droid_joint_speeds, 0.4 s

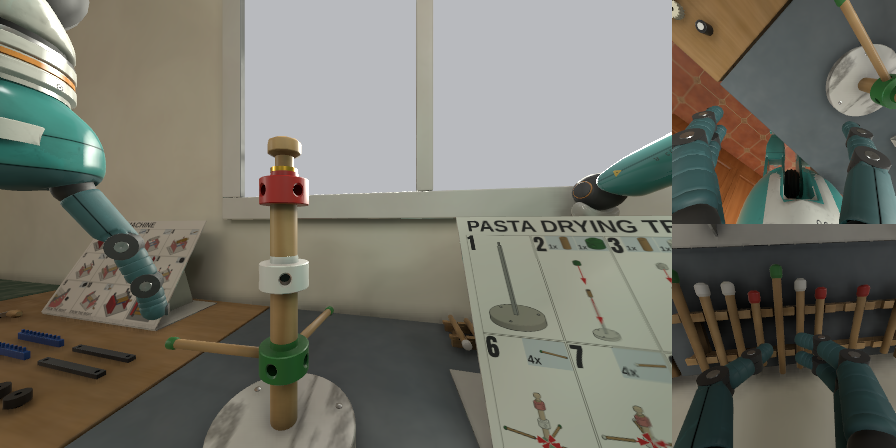R joints 81 107 -104 70 -55 67 105, 316 -687 84, 7 8 -99, 71 70 10, 24, tips 0 -21 145, 12 20 146, -12 20 146. L joints 100 47 -71 102 -78 93 -13, 418 64 192, 0 0 -100, 0 -100 0, 126, tips 0 75 145, 12 -74 147, -12 -74 147. Torso joints 485. Base. Head -31 0. Camera 186 -46 255, 86 -51 0, -51 -86 0

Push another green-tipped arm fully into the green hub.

[-0.18, -0.11, -0.08, -0.04, 0.15, -0.23, -0.09, 0.89, 0.000, 0.013, 0.000, 0.000, -0.011, 0.000, 0.000, -0.009, 0.000, 0.00, 0.00, 0.00, 0.00, 0.00, 0.00, 0.00, 0.00, 0.000, 0.000, 0.000, 0.000, 0.000, 0.000, 0.000, 0.000, 0.000, 0.000, 0.000, 0.000, 0.000, 0.00, 0.00]
